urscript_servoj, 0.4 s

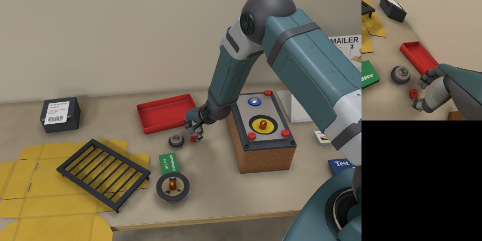R joints 22 64 98 -19 0, 602 -205 36, 0 0 -100, 93 -38 0, 36, tips 14 21 124, 24 72 125, 7 73 125. Torso joints 795. Base. Camera 110 386 839, 49 -53 -69, -75 -66 -3
servoj([0.3872, 1.1239, 1.7104, -0.3392, 0.0025])
rq_move(159)
set_thumb([0.014, 0.021, 0.124])
set_index([0.024, 0.072, 0.125])
set_middle([0.007, 0.073, 0.125])
set_torso([0.795])
set_base([0.000, 0.000, 0.0000])

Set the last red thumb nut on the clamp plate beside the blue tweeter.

servoj([0.3855, 1.1538, 1.6860, -0.3460, 0.0039])
set_thumb([0.015, 0.021, 0.124])
set_base([0.000, 0.000, -0.0003])
